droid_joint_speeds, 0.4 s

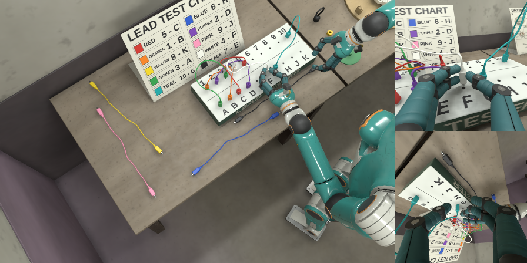R joints 78 83 -68 135 69 -54 -56, 428 -172 140, 37 34 -87, -68 73 0, 36, tips 0 -27 145, 12 26 146, -12 26 147. L joints 19 -8 -21 101 -2 -24 79, 544 -51 85, 89 -45 -12, -46 -88 -11, 8, tips 0 16 144, 12 -9 146, -12 -8 147. Torso joints 456. Base. Camera 320 608 1351, 21 -24 -95, -77 -64 0

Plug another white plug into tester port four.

[0.00, 0.00, 0.00, 0.00, 0.00, 0.00, 0.00, 0.71, 0.000, 0.000, 0.000, 0.000, 0.000, 0.000, 0.000, 0.000, 0.000, -0.02, 0.01, -0.01, -0.01, 0.00, 0.06, -0.01, 1.00, 0.000, 0.000, 0.000, 0.000, 0.000, 0.000, 0.000, 0.000, 0.000, 0.000, 0.000, 0.000, 0.000]
